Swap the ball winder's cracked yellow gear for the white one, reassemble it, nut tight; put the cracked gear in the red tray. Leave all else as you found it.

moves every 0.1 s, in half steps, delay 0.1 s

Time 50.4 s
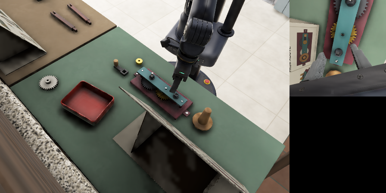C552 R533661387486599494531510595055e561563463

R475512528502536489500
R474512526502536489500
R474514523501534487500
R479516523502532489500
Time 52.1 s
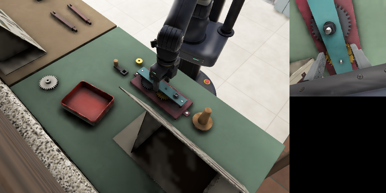C552 R525674396500600500571500571055e553566459

hold
R500500500500500500460
R500502500500500500460
R500502500500500500460
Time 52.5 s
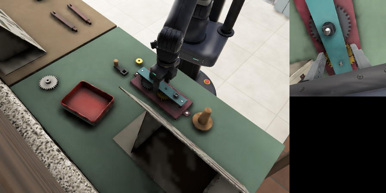C552 R525674396500600500570500571052e553566458

R498502501500500500460
R498502501500500500490
R501502502500500500490
R501500502500500500490
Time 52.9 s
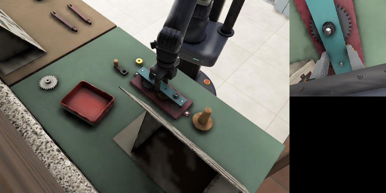C552 R524674396500600500571500571039e553566458

R500492500
R500480500
R500468500
R500462500
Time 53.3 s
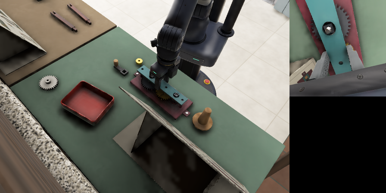C552 R525671396500600500570500571039e553565459

R500464500
R498470501
R499484503
R501494502
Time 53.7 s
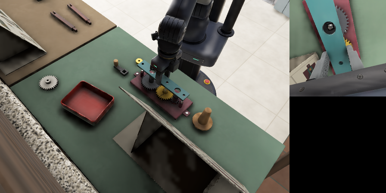C552 R524664396500600500570500571039e555564463

hold
hold
R510498512
R526496526
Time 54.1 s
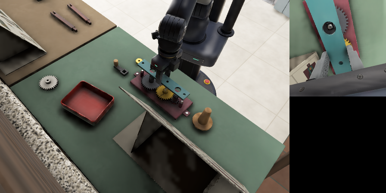C552 R525663396500600500570500571039e555563463

R544506543
R554522556
R559538560
R557552556
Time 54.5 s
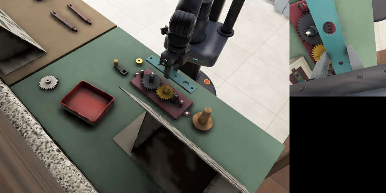C552 R535666406499600500571501571039e559560470

R543562541
R526568526
R511558514
R503542505
